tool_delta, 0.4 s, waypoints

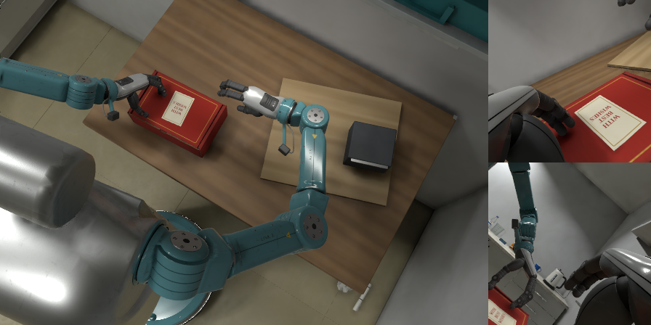R -34 1135 487, -67 67 33, -60 -74 30, 60, tips 15 9 124, 21 84 125, 4 84 125. L -256 1233 522, 36 92 -18, -59 8 -81, 60, tips 15 -9 125, 21 -84 126, 4 -83 125. Base. Camera 1328, 0 96 27, 100 0 0

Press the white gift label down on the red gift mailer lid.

R500500500500500500501t500500500i500500500m500500500 L504501490499500500494t500494500i500504500m500501501 B500500500
